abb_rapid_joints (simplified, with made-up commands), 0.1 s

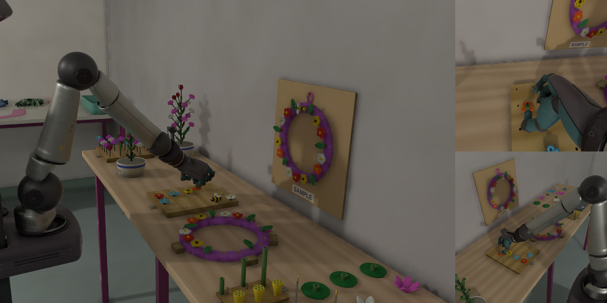R joints 26 20 33 116 -104 8 144, 580 63 51, 29 46 -84, 85 -52 1, 26, tips 17 19 107, 16 75 108, 6 44 74, -10 40 66, -21 39 59. Torso joints 467. Base. Camera -92 -1206 557, 51 82 -26, 85 -52 3
MoveAbsJ [26.5,19.8,33.5,116.4,-103.9,8.4,143.6], v10, fine, tool0;
g_MoveTo 25.8;
Set_thumb [16.6,18.6,106.6];
Set_index [16.2,75.2,107.7];
Set_middle [6.4,43.6,74.1];
Set_ring [-9.8,40.2,66.2];
Set_little [-21.0,38.6,59.3];
Set_torso [466.7];
Set_base [0.0,0.0,0.0];

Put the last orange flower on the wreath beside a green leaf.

MoveAbsJ [17.6,18.4,19.5,114.9,-105.0,-3.7,139.3], v600, fine, tool0;
g_MoveTo 26.1;
Set_thumb [16.6,18.1,106.2];
Set_index [16.5,74.4,107.9];
Set_middle [6.4,43.5,74.2];
Set_ring [-9.9,40.4,66.6];
Set_little [-20.7,38.6,59.4];
Set_base [-0.2,0.1,0.0];
